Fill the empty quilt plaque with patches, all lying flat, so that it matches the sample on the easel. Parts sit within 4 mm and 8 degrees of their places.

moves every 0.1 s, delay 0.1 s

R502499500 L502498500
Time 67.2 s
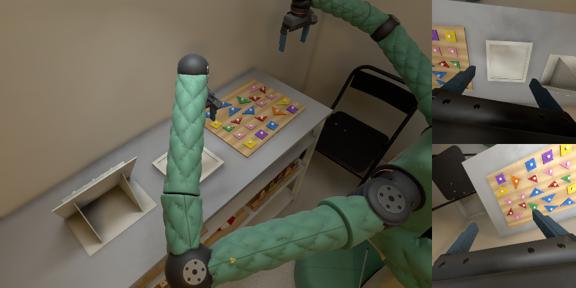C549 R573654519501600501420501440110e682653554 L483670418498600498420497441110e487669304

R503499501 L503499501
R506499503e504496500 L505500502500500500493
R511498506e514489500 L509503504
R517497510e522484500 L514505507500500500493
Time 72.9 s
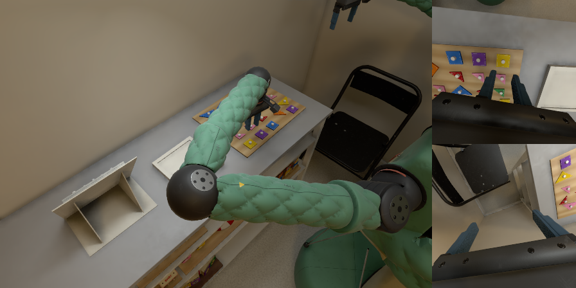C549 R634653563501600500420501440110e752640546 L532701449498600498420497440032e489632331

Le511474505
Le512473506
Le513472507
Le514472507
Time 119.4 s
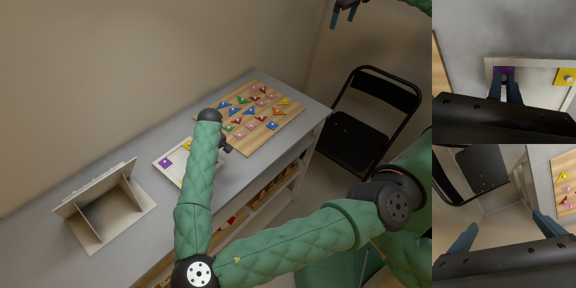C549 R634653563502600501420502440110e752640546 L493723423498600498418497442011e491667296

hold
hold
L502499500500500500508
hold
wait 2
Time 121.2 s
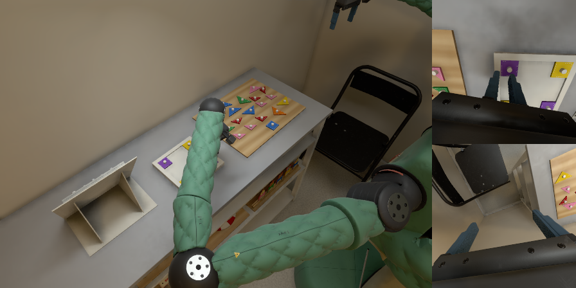C549 R634653563502600501420502440110e752640546 L495714427498600498418497442019e490662300

L522498536
L525498540e490472550
L527498544e492471555
L527498544e494473557
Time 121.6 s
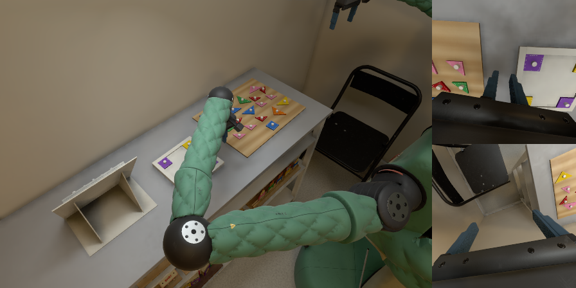C549 R634653563502600501420502440110e752640546 L503713441498600497419497442023e486652315

L526499543501499500503e496479555
L527497545e497479558
L526499543e499482557
L526498544500500500497e502483559
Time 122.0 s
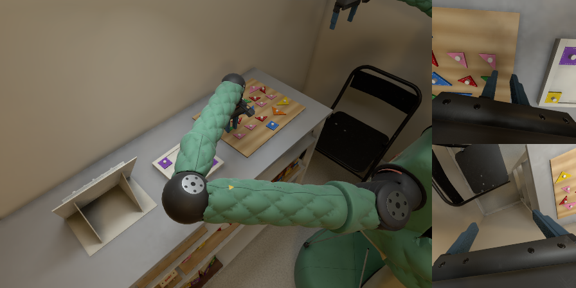C549 R634653563502600500420502440110e752640546 L514713459498600497419497441026e484642337

L526499543e504486557
L527498544e506488558
L526498543e507490556
L524499540e508493552
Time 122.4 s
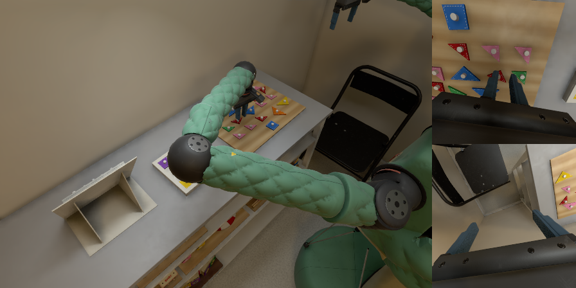C549 R634653564502600500420501440110e753640546 L524713478498600497419496441023e486635359

L522499536e508495547
L519500531501499500500e508498541
L515504524e507502534
L511509517501500500504e505505528
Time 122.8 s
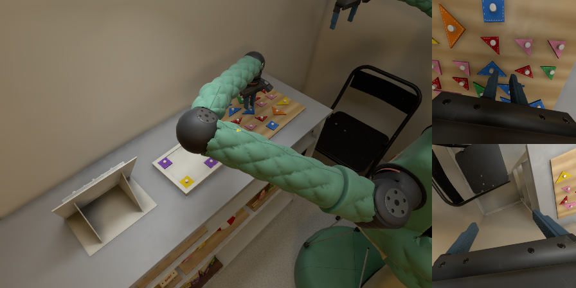C549 R634654564501600500420501440110e753640546 L534713495498600497420496440023e490631380

L506513510
L502515504
L501514501
L500510500500500500497
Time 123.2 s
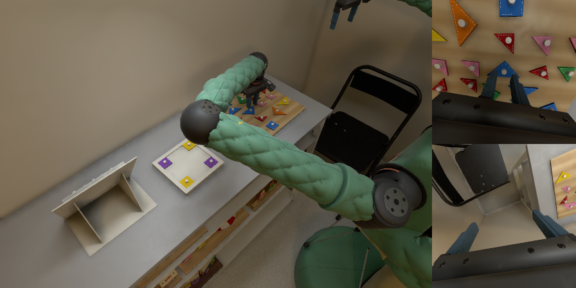C549 R634653564501600500420501440110e753639546 L537718499498600497420497441027e491633384

L500509499
L500510498
L500509498
L500505499
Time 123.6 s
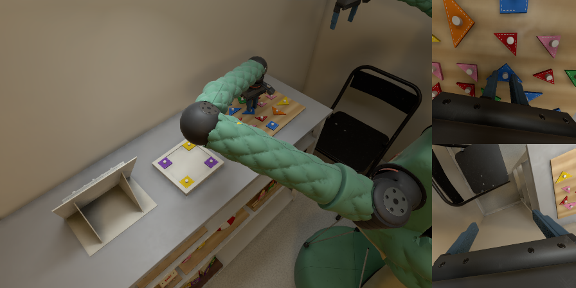C549 R634653564501600500420501440110e753640546 L537723499498600497420496441024e490635386

L500501499
hold
L500499498501500500496
hold
